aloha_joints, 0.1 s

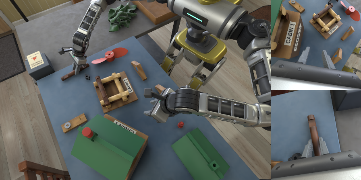R joints 72 61 -88 82 -115 50 38, 567 -400 18, 48 -6 -88, -13 -99 0, 23. L joints 79 46 -69 100 -84 77 -23, 482 112 185, 13 -48 -87, -97 -26 0, 42. Torso joints 358. Base. Camera 673 261 771, -31 -37 -88, -72 69 -4
[1.383, 0.795, -1.205, 1.742, -1.460, 1.336, -0.396, 0.38, 1.250, 1.062, -1.545, 1.434, -2.010, 0.880, 0.668, 0.21, 0.358, 0.000, 0.000, 0.000]

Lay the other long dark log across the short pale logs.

[1.383, 0.797, -1.205, 1.745, -1.460, 1.335, -0.395, 0.38, 1.280, 1.085, -1.529, 1.465, -1.975, 0.913, 0.615, 0.00, 0.358, 0.000, 0.000, 0.000]
